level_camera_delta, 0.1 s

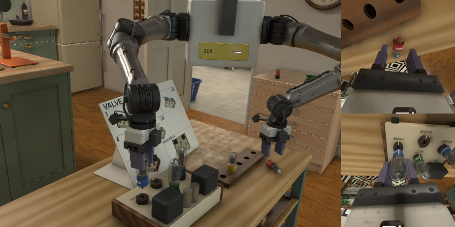R -59 420 776, 0 100 0, 44 0 90, 33. L 394 532 1092, 0 100 0, 95 0 33, 47. Base. Camera 602, 1 34 94, 100 -4 0

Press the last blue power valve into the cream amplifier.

R500500500500500500467 L500500500 B500500500
